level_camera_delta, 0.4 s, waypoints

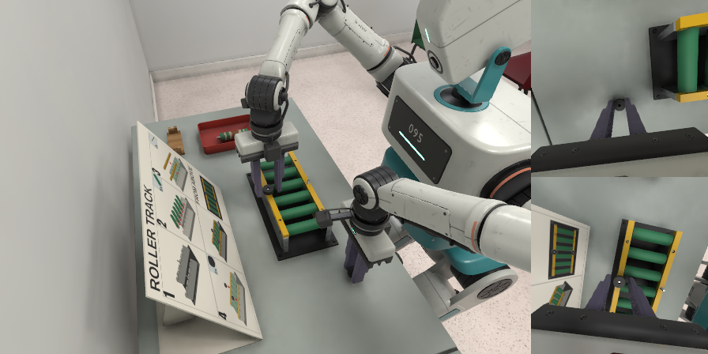R -9 609 589, 0 100 0, 94 0 34, 40. L 174 679 403, 1 100 0, -28 0 96, 25. Base. Camera 1495, -2 70 72, 100 3 0

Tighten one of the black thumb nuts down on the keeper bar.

R497441520500494500540 L499477504500497500476 B500500500
